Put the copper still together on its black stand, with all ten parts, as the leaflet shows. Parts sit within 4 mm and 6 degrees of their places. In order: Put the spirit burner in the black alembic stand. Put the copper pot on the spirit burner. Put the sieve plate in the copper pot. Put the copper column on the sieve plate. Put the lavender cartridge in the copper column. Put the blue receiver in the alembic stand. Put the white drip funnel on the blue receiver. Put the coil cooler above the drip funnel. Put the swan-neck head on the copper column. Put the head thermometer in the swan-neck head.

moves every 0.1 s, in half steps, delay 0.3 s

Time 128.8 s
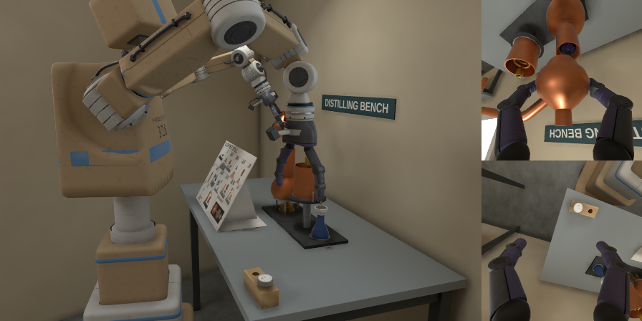C512 R531555448500600500446500584117t500433646i500566647e494470409 L541540609551585492516500599073t500547646i500457647e454486631

L505524502502484499500
L500522500
L496514497500498500500
L495508498
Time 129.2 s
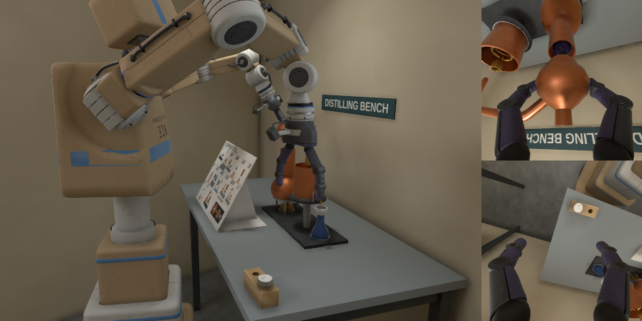C512 R531556448500600500446500584117t500433646i500566647e494470409 L545544611552585503493500600073t500547646i500457647e459487628

L497502499
L497500499
hold
hold
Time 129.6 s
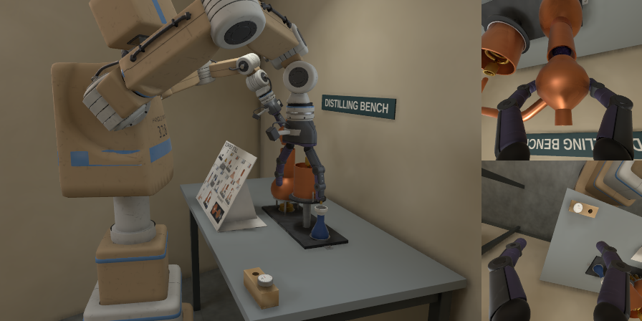C512 R531555448500600500446500584117t500433646i500566647e494470409 L545548611552585505492500600073t500547646i500457647e460489628

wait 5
L497498499499500498500
L497502499
L497506499
L497508499
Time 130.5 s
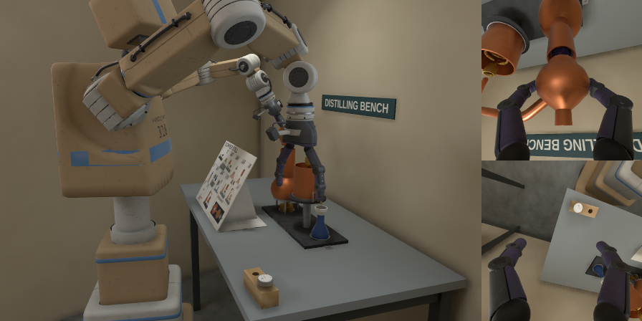C512 R531556448500600500446500584117t500433646i500566647e494470409 L545548611552585504492500600073t500547646i500457647e460489628

L496508497
L496508497
L497508499
L497508499
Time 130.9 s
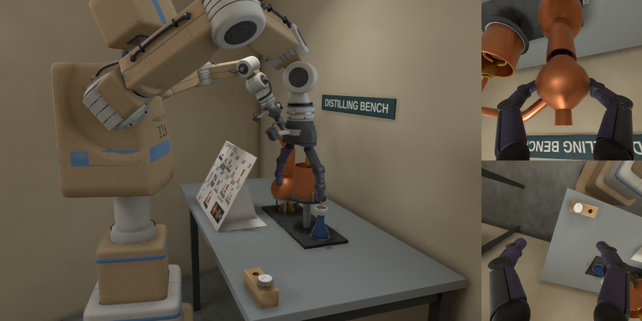C512 R531556448500600500446500584117t500433646i500566647e494470409 L545550611552585504492500600073t500547646i500457647e459490629

L497508499
L495508498
L495506498
L496506500
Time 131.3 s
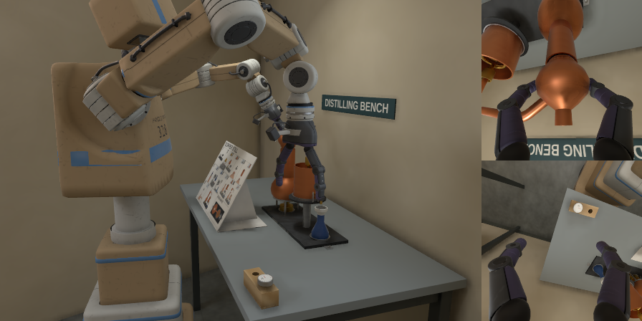C512 R531556448500600500446500584117t500433646i500566647e494470409 L545553611552585504492500600073t500547646i500457647e459491629

L497504499
hold
hold
R494510501501496497500t500513500i500489500 L497500499t500487499i500520497
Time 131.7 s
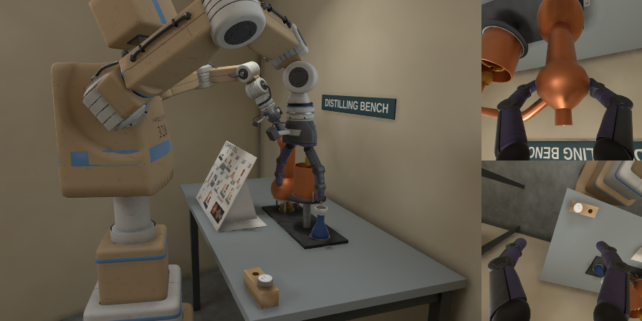C512 R531556448500600500446500584117t500433646i500566647e494470409 L545555612552585504492500600073t500546646i500457647e459493630

R486524502503490496500 L497498499t500501500i500500501
R478542506506480493500t500511500i500490500 L490488498t500502500i500498500
R475554507507470490500t500505500i500490500 L483476497t500504500i500496500e494484501
R470558507508466489500t500503500i500490500 L474458497t500508500i500491500
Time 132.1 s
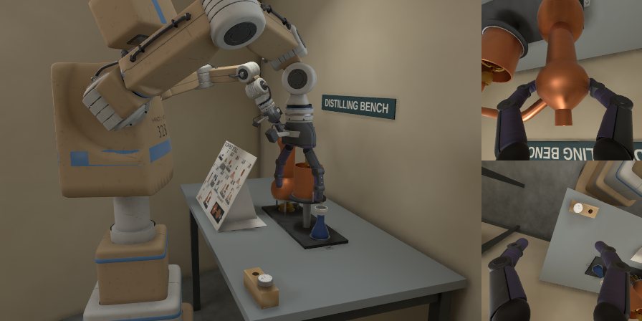C512 R530557448501600500445501583104t500440646i500561647e494471409 L545555611553585504492500600074t500547646i500456647e459493630

R469556505511464490500t500504500i500490500 L467448496t500508500i500491500
R472552506511464490500t500506500i500489500 L468452497501500502500t500503500i500494500
R473552508511464490500t500508500i500496500 L472460498501500506500i500499499e493470494
R475550507512464492500t500508500i500496500e498548468 L463464497498500514500e496456486
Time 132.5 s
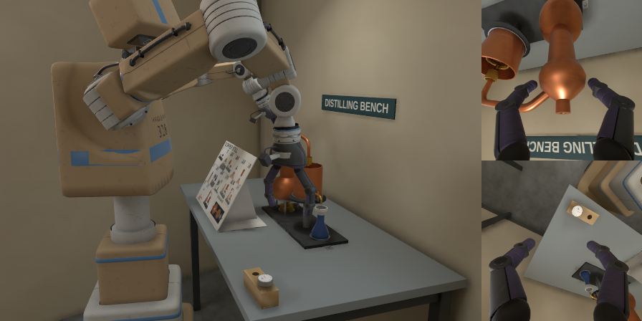C512 R525568450506600506429501570084t500448646i500549647e495476403 L542550611553585504492500600088t500554646i500449647e457490631

R475550507514462493500t500507500i500497500e496556464 L447466496498500523500e495446480
R474550506514462493500t500500499i500490499 L435474493497500532500e498442472
R475552507514464493500t500503500i500498500 L430484491497500537500e504444467
R475556507513464494500t500507499i500490498e494560474 L431492490498500538500e509452463
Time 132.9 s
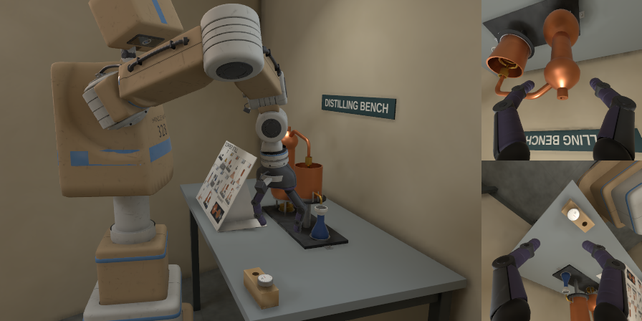C512 R520580452509598516413500549068t500457646i500542647e495485397 L534542611547588504492500600092t500555646i500446646e454484631

R477562508514464496500t500503500i500503500e493566477 L431498490499500540500e513456461
R481564507512470497500i500503500 L431508488498500538500e512462464
R488560503510476498500 L431512486498500534500e507468468
R492546502506486499500 L444512489498500525500e504476476
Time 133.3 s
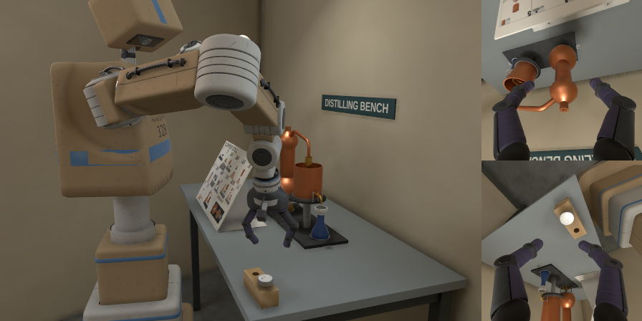C512 R515591454507596527403500524054t500463646i500534646e494496390 L520540609524597502492500600092t500555646i500446646e453473626

R496530500t500499500 L459510493500500518500e503484483
R498514501 L479504497e506492489
R498508501 L490502498e506498493
R498502501 L497498499498500501500
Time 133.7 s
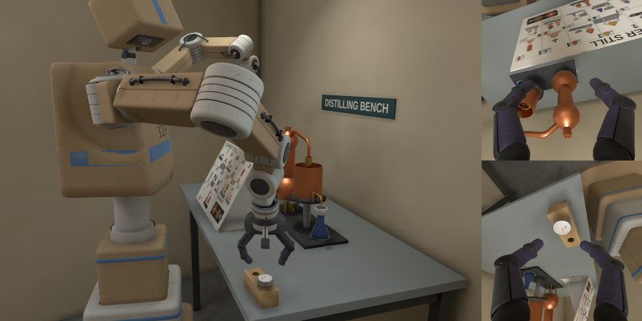C512 R513603455503594534400500510060t500461646i500538647e493506388 L508542606503600501491500600092t500555646i500446646e453466620

R497500499
R497500499
hold
hold
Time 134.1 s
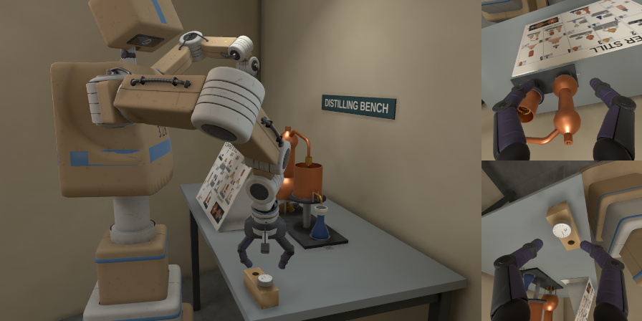C512 R513605455503594534400500510061t500461646i500538647e494507389 L506543606501600500491500600092t500555646i500446646e453465619

hold
hold
hold
R500498500 L496500502
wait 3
R496508502t500505500i500495500
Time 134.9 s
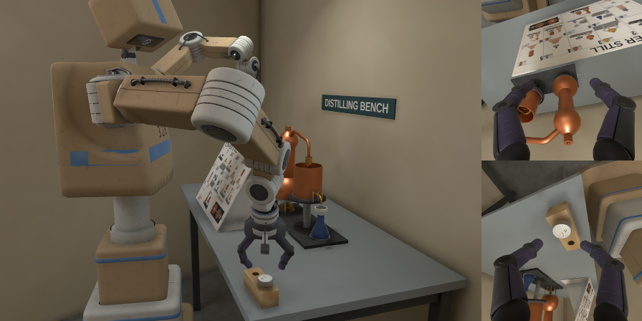C512 R513605455503594534401500510061t500461646i500538647e494508389 L506543606501600500491500600092t500555646i500446646e453465620

R496520502
R498530501500498500500t500505500i500495500
R499534503t500505500i500495500e503534505
R498532501t500505500i500495500e499536503
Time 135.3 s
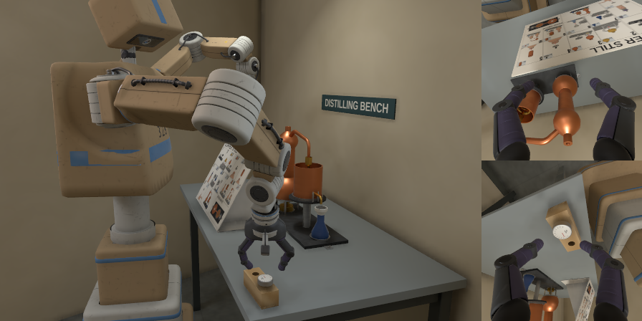C512 R513607455503594534400500510057t500463646i500537647e494508389 L506543606501600500491500600092t500555646i500446646e453465620

R497526499t500505500i500495500e499528503
Rt500505500i500495500e502510504
R498502501t500505500i500495500 L497498499
Rt500505500i500495500
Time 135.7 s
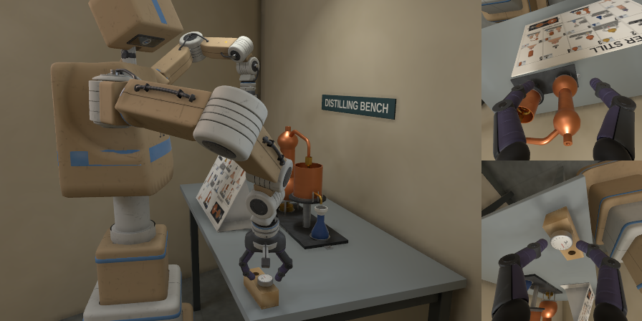C512 R513614455503594534400499509045t500469646i500531647e494514390 L506543606501600500491500600092t500555646i500446646e453465620

Rt500505500i500495500
Rt500501500i500498500
R497498499t500503499i500493498
Rt500507497i500488496
Rt500509497i500486496
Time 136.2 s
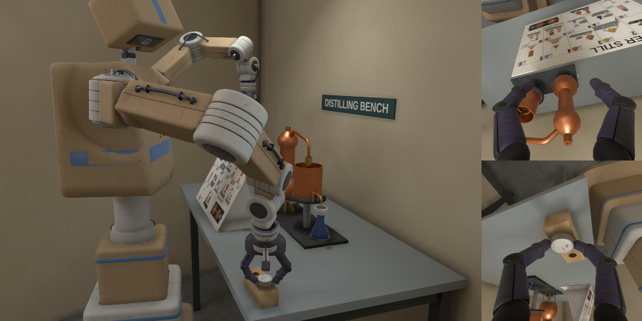C512 R513615455503594534400500509034t500475646i500526647e495515391 L506543606501600500491500600092t500555646i500446646e453465620

R498494501
R498482501t500509498
R498468501
R497452499
R500436500
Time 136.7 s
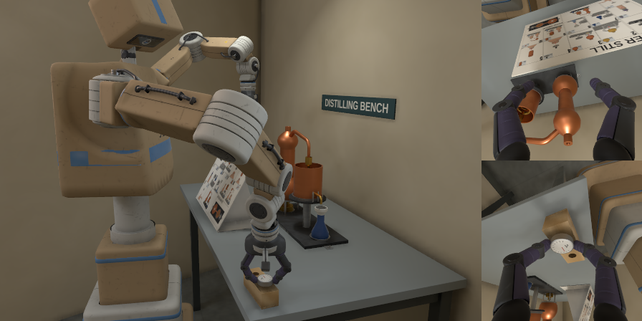C512 R513615455503594534400500509032t500476646i500524646e494515390 L506543606501600500491500600092t500555646i500446646e453465620

R504418498500506500500
R508406498500512500500
R515398495500518500500e487444491
R522390494500522500500e486438489
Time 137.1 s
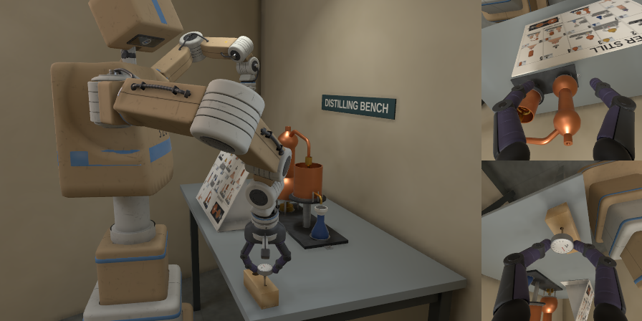C512 R513606455503594534400500509032t500476646i500525646e493511388 L506543606501600500491500600092t500555646i500446646e453465620

R525390493500524500500e486444493
R530388493500526500500e487442500
R531392495501528502500
R530390497500528500500
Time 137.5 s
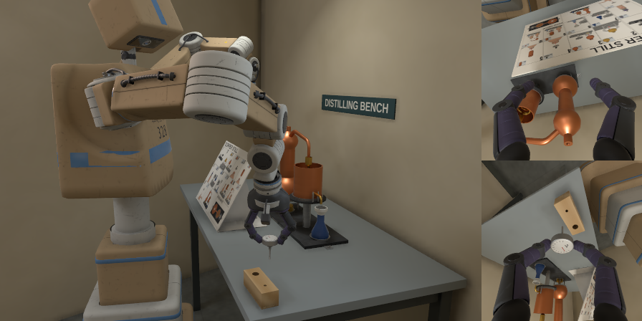C512 R517586454508594534402501521032t500476646i500525646e490500385 L506543606500600500491500600092t500555646i500446646e453465619

R530386499500526500500
R529388500498524501500
R527396501498522501500
R523404502500520500500e496442529
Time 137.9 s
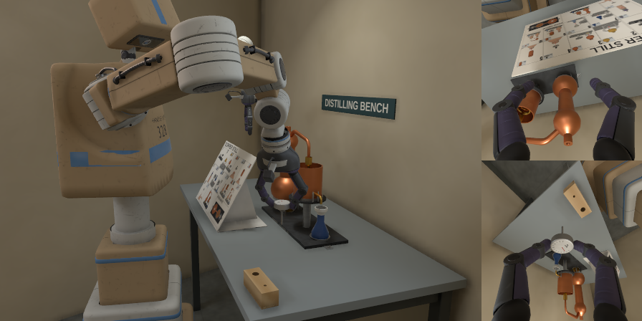C512 R523564453514594532408500540032t500476646i500525646e486489384 L506543606501600500491500600092t500555646i500446646e453465619

R519426502500514500500e491446524
R510450502e494462520
R503476501500502500500
hold
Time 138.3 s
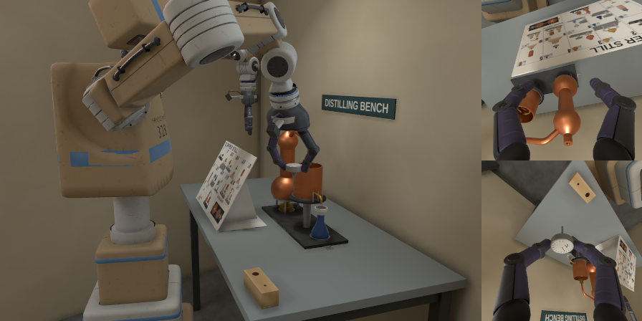C512 R529545453518594529415500552032t500476646i500525646e485478388 L506543606501600500491500600092t500555646i500446646e453465620

hold
hold
B501503503
B503511513
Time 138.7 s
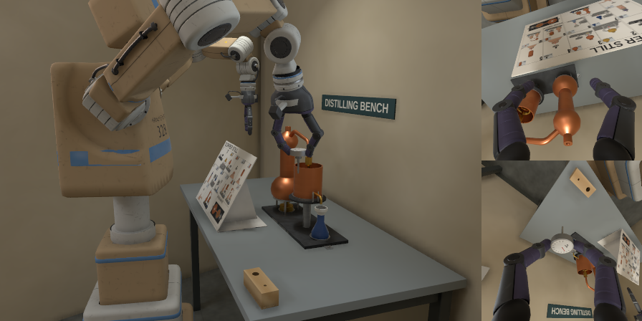C512 R531536453520594528418500557032t500476646i500525646e484473391 L506543606501600500491500600092t500555646i500446646e453465620

B506522526
B509534540
B512545553
B514553562
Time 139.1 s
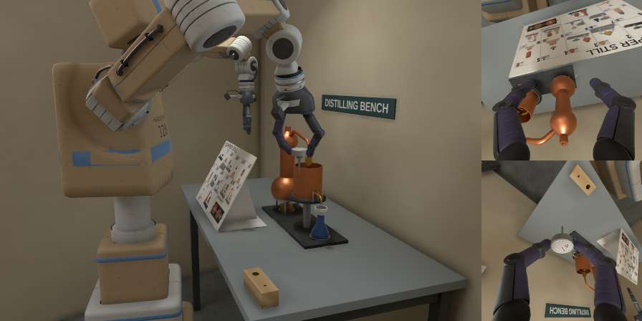C512 R533536458519594529416500555032t500476646i500525646e486473393 L504543610501600500489500599092t500555646i500446646e452465622

B515559570
B516563575
B516566578
B516566577
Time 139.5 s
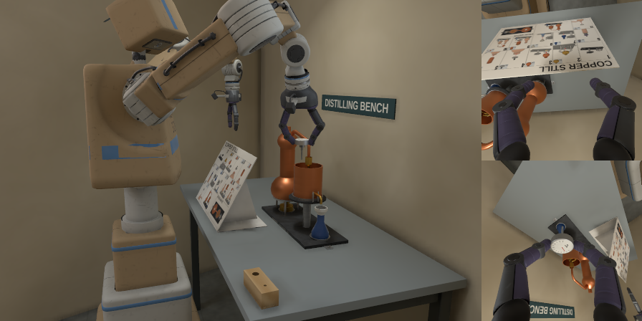C512 R540536497514594531409500541032t500476646i500525646e502473422 L488543643501600500473500596092t500555646i500446646e436465643

B515563573
B514556566
B512548557
B510539546
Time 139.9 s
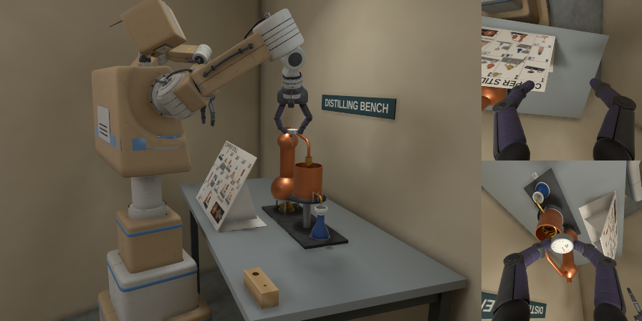C512 R540536545508594534403500522032t500476646i500525646e519473469 L461543677501600500455500590092t500555646i500446646e406465671

B507527532
B504515518
hold
hold
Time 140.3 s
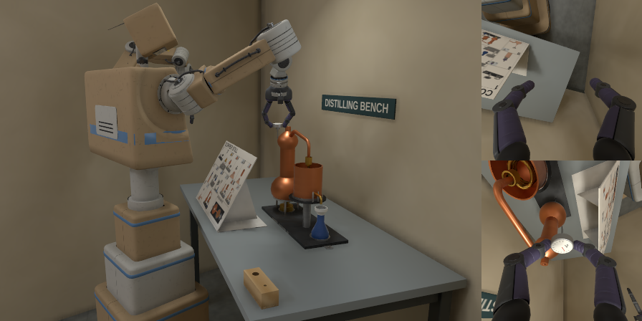C512 R532536589502594534400500504032t500476646i500525646e525473507 L430543705501600500440501580092t500555646i500446646e379465687

hold
hold
hold
R499486504500502500500e495488507 L498498500
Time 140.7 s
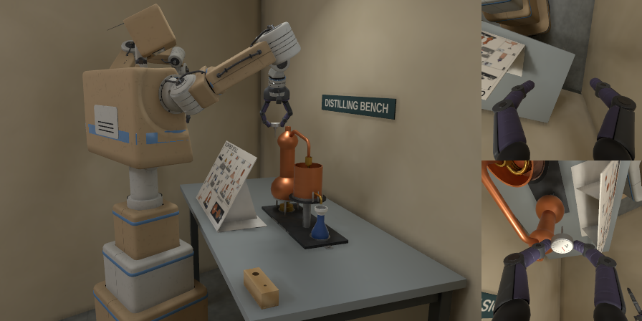C512 R531536592501594535400500503032t500476646i500525646e525473514 L427543706501600500439500579092t500555646i500446646e374465689

R505470509e486472514
R519450525500506500500
R531438541500510500500
R542440558500514500500
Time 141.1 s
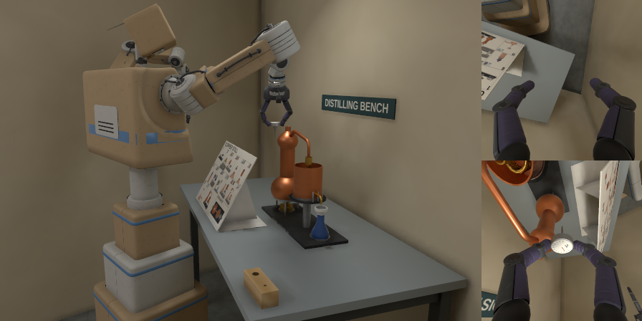C512 R531535593501594534400500503032t500476646i500525646e525472514 L426543707501600500438500579092t500555646i500446646e375465689

R549452567500514498500
R546474559500512498500
R536494543500508498500
R521510523
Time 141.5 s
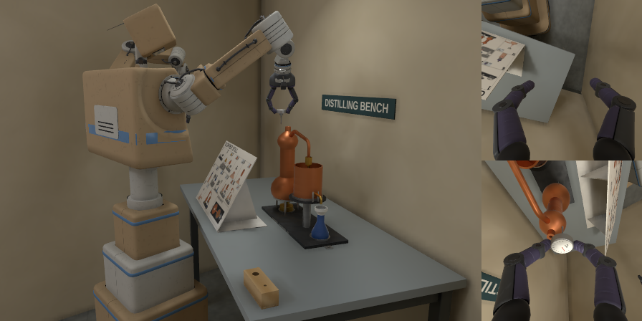C512 R539523603503594534401499510032t500476646i500525646e521465524 L427543707501600500439500579092t500555646i500446646e375465689

R507514507
R501514496
R499508496
R498506498
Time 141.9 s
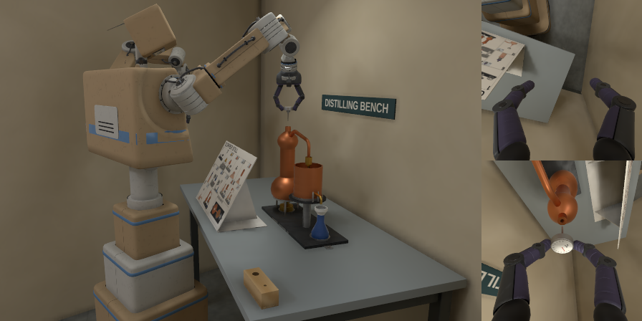C512 R545522611505594533401500515032t500476646i500525646e519463537 L427543707501600500439500579092t500555646i500446646e375465689

hold
R498500498
hold
hold
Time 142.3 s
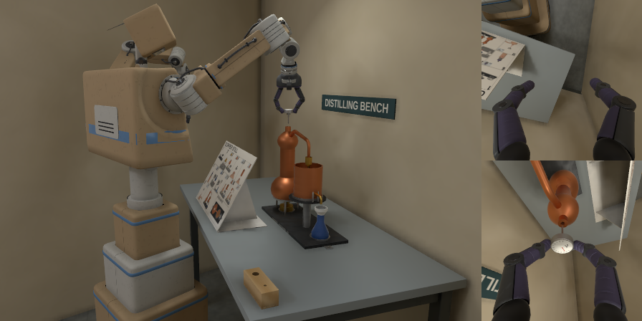C512 R545525611505594534401500515032t500476646i500525646e520465537 L426543707501600500439500579092t500555646i500446646e375465689

R498500498
R498506498
R498510498
R498510498
R497508495
R497508495
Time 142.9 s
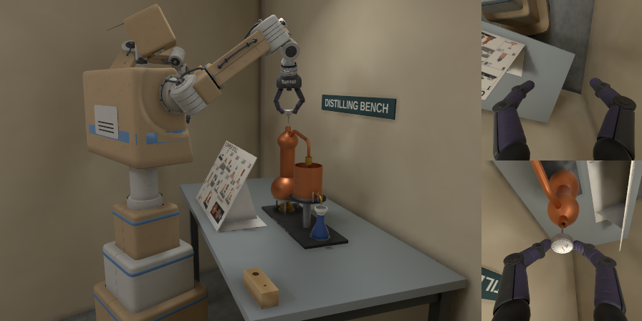C512 R545526611506594534401500515032t500476646i500525646e520465536 L426543707501600500439500579092t500555646i500446646e375465689

R498510498
R498510498
R498510498
R498508498
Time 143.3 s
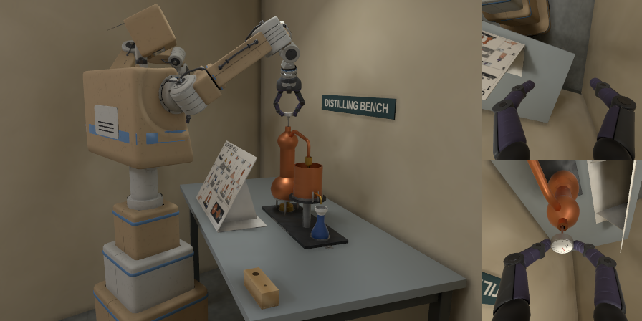C512 R545528611506594534401500515032t500476646i500525646e521466536 L427543707501600500439500579092t500555646i500446646e375465689

R498508498
R498508498
R498510498
R496510497
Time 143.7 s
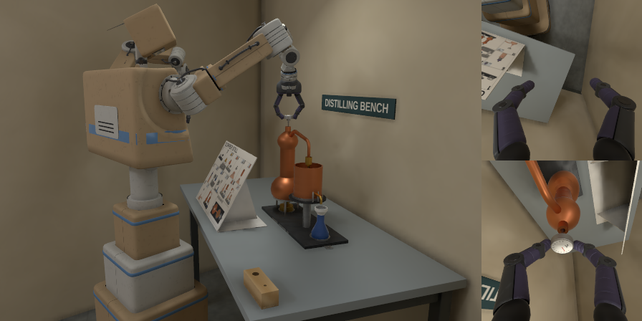C512 R545531611505594534401500515032t500476646i500525646e522468536 L427543707501600500439500579092t500555646i500446646e375465689

R496510497
R498508498
R498508498
R498510498
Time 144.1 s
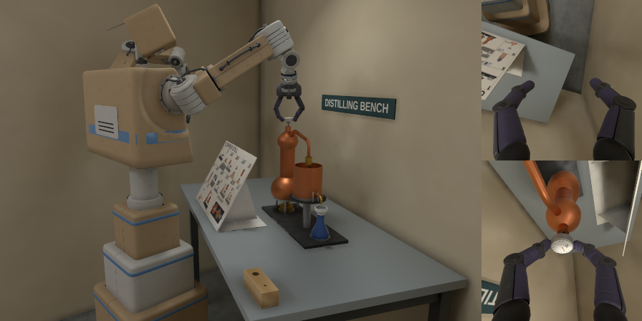C512 R545533611506594534401500515032t500476646i500525646e523469535 L427543707501600500439500579092t500555646i500446646e375465689

R498510498e501502504
R498510498e499500504
R497506495
R498496498
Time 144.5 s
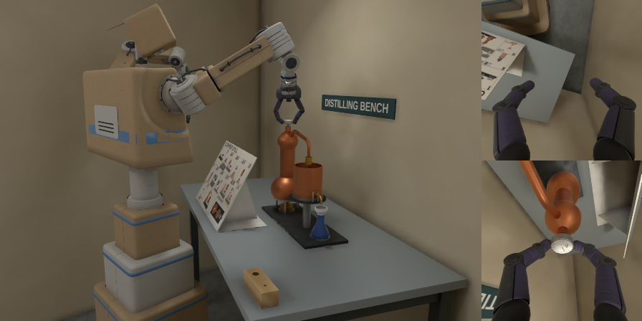C512 R545536611506594534401500515032t500476646i500525646e524470535 L426543707501600500439500579092t500555646i500446646e375465689

hold
hold
hold
hold
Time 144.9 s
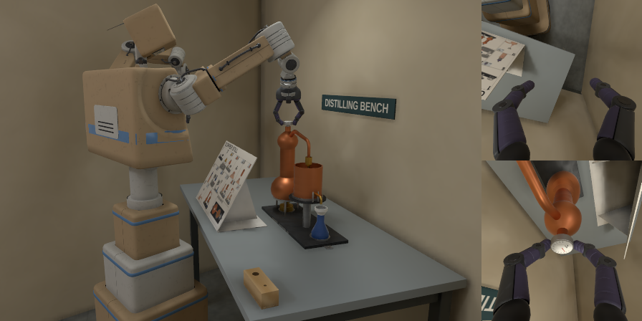C512 R545537611506594534401501515032t500476646i500525646e524470535 L426543707501600500439500579092t500555646i500446646e375465689

hold
Rt500507498i500490498
R496494497t500502499i500497499
R496484497t500499500i500501500
R499474496t500497500i500503500
